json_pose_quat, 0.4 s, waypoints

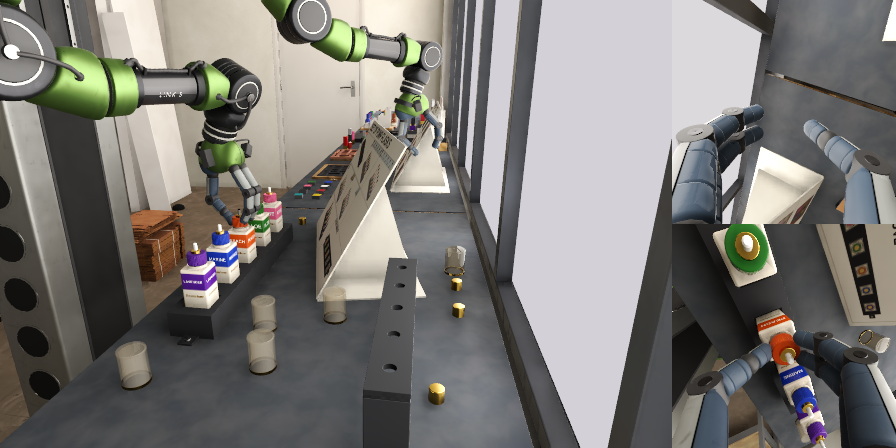R 212 60 125, 24 -6 -97, 94 -22 25, 20, tips 0 -19 145, 12 17 146, -12 19 146. L 553 559 180, 34 -1 -94, -93 -17 -34, 40, tips 0 29 146, 12 -28 147, -12 -28 147. Base. Camera 550 -711 377, -18 93 -32, 98 18 -2
{"right": {"position": [0.212, 0.060, 0.125], "rotation": [0.100, 0.776, 0.618, 0.074], "gripper": 0.020, "thumb": [0.000, -0.019, 0.145], "index": [0.012, 0.017, 0.146], "middle": [-0.012, 0.019, 0.146]}, "left": {"position": [0.553, 0.559, 0.180], "rotation": [0.109, -0.752, 0.636, -0.136], "gripper": 0.040, "thumb": [0.000, 0.029, 0.146], "index": [0.012, -0.028, 0.147], "middle": [-0.012, -0.028, 0.147]}, "base": [0.000, 0.000, 0.000]}

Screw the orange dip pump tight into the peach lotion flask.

{"right": {"position": [0.214, 0.062, 0.125], "rotation": [0.123, 0.979, 0.161, 0.020], "gripper": 0.005, "thumb": [0.000, -0.007, 0.140], "index": [0.012, 0.008, 0.143], "middle": [-0.012, 0.009, 0.143]}, "left": {"thumb": [0.000, 0.029, 0.145], "index": [0.012, -0.029, 0.147]}, "base": [-0.001, -0.001, 0.000]}
